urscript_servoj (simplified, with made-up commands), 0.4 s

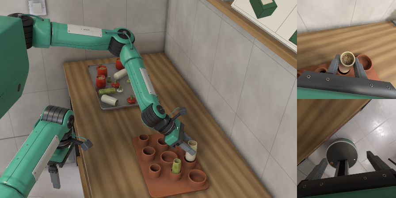R joints 71 45 -80 134 -102 97 -93, 397 -151 1040, 0 0 -100, 0 -100 0, 110. L joints 79 29 -106 83 -155 53 90, 788 149 953, 78 2 -63, 3 -100 0, 37. Torso joints 742. Base. Camera 767 -844 1854, -13 81 -57, 98 19 5
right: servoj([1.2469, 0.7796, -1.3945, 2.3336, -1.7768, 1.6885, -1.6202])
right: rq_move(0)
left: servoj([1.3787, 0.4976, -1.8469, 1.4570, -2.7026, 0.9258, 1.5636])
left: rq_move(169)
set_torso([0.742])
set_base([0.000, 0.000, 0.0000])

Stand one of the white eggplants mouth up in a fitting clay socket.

left: servoj([1.3310, 0.4833, -1.8436, 1.4186, -2.7483, 0.9028, 1.5846])
left: rq_move(182)
set_base([0.000, 0.000, -0.0004])
